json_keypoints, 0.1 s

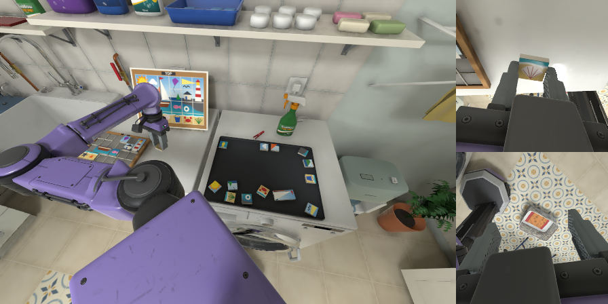R 258 -561 464, 0 0 -100, 0 -100 0, 94. L 158 581 90, -18 -9 -98, 40 -92 1, 36. Base. Head 50 52. Camera 98 58 607, 39 47 -79, 77 -64 0
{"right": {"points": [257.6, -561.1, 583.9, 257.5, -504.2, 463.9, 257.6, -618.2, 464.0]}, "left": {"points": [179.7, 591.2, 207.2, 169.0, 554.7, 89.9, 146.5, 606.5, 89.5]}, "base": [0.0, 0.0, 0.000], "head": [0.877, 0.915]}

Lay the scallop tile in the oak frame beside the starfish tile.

{"right": {"points": [257.8, -561.1, 583.8, 257.7, -504.2, 463.8, 257.8, -618.2, 463.8]}, "left": {"points": [106.2, 652.8, 204.0, 95.2, 620.6, 86.6, 73.4, 661.7, 86.6]}, "head": [0.875, 0.915]}
